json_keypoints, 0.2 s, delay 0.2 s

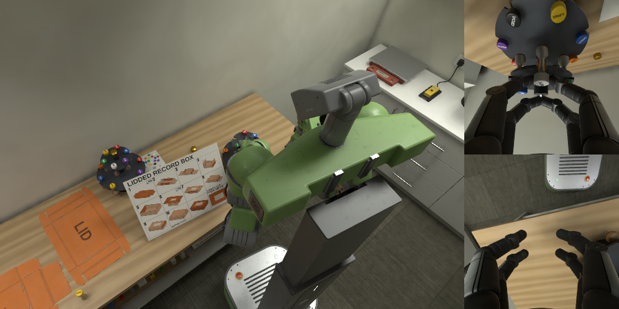R 373 -265 133, 0 0 -100, 0 100 0, 46, tips 18 -31 146, 18 31 147, -18 31 147, -18 -31 147. L 460 -35 211, 67 -24 -70, 34 94 0, 17, tips 19 16 145, 18 -17 146, -18 -5 141, -18 5 141. Base. Camera -310 485 1324, 53 -31 -79, -45 -89 4
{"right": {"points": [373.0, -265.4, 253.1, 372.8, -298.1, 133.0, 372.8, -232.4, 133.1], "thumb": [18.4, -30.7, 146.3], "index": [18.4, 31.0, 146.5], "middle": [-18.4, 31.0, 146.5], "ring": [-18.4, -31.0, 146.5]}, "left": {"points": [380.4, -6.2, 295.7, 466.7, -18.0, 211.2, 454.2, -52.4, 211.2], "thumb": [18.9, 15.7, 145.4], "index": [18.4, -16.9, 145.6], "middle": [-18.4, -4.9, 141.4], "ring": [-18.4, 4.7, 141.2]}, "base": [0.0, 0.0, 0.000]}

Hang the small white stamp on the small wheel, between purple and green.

{"right": {"points": [373.0, -265.3, 253.0, 372.8, -298.3, 133.0, 372.8, -232.2, 133.1], "thumb": [18.4, -30.9, 146.3], "index": [18.4, 31.4, 146.6], "middle": [-18.4, 31.4, 146.6], "ring": [-18.4, -31.4, 146.6]}, "left": {"points": [380.1, -6.4, 295.1, 466.8, -17.1, 210.6, 453.6, -53.6, 210.5], "thumb": [18.9, 16.7, 145.4], "index": [18.4, -18.3, 145.9], "middle": [-18.4, -6.4, 141.8], "ring": [-18.4, 6.2, 141.7]}, "base": [0.0, 0.1, 0.000]}
